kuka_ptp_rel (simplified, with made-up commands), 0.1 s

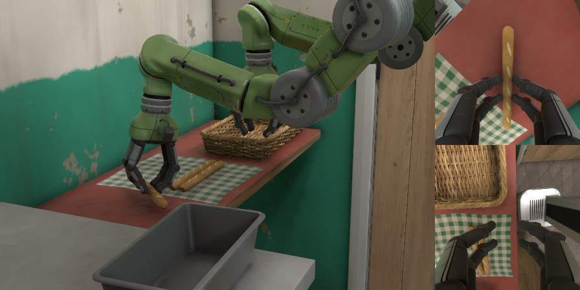R joints -14 -47 71 83 128 138 -34, 355 -129 99, 0 0 -100, -100 7 0, 37, tips 18 -27 147, 18 26 146, -18 26 146, -18 -27 147. L joints -9 -11 39 78 130 125 9, 483 166 44, 10 10 -99, 69 71 14, 14, tips 18 14 147, 18 -16 147, -18 -15 146, -18 15 147. Torso joints 810. Base. Camera -115 1181 452, 39 -88 -27, -92 -40 -2

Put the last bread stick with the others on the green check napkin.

R: GRIP(37.6)
L: PTP_REL {A1 -1.70, A2 0.04, A3 0.50, A4 -0.37, A5 0.33, A6 0.63, A7 -2.48}
L: GRIP(0.4)
